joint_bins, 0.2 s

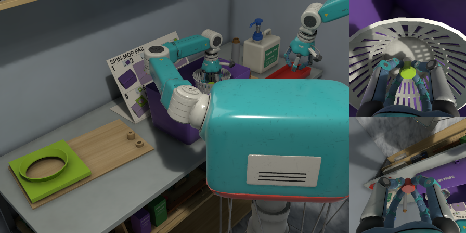R joints 160 48 -130 119 -41 45 172, 381 -95 309, 26 12 -96, 30 93 20, 21, tips 0 -17 122, 18 0 122, 0 17 122, -17 0 122. L joints 85 48 -73 78 -87 88 -97, 552 218 129, 0 0 -100, -81 -59 0, 24, tips 0 19 122, 19 0 122, 0 -19 122, -19 0 122. Torso joints 386. Base. Camera -936 163 961, 82 13 -55, 12 -99 -5

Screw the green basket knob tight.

128 128 128 128 128 128 128 12 128 127 128 128 128 127 128 128 128 128 128 128 127 128 129 128 127 129 45 19 128 128 128 128 128 128 128 128 128 128 128 128 128 128 128 128
